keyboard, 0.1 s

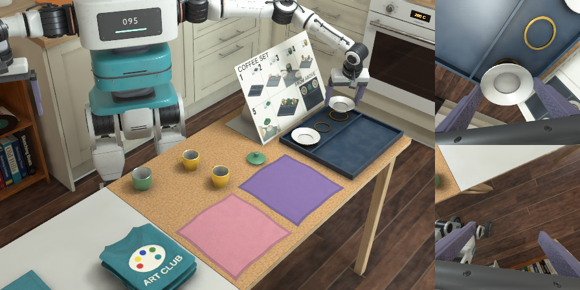R -586 857 1273, 0 100 0, -96 0 -27, 128. L 480 1074 1686, 0 95 31, -100 0 -2, 102. Base. Camera 1931, 0 61 80, 100 -1 0

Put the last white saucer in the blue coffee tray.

L> a1 f8 s1 x10
